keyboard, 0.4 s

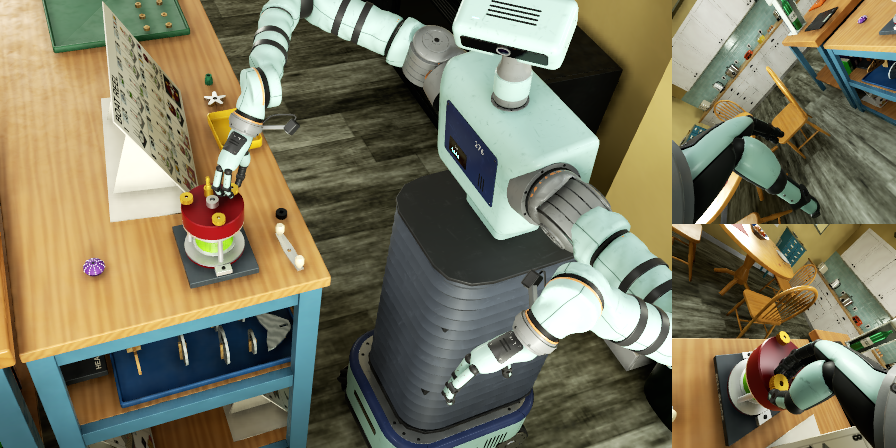R -119 1034 1056, 0 100 1, -57 0 -82, 19, tips 11 26 104, 20 56 105, 5 59 105. L 278 940 584, 0 100 0, 92 0 39, 81, tips 13 10 103, 18 -89 104, 3 -90 105. Base. Camera 1188, 6 73 68, 100 -8 0

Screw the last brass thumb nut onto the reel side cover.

R> a1 f1 w1 q40 z2 thumb 0 -1 0 index 0 1 0 middle 0 1 0
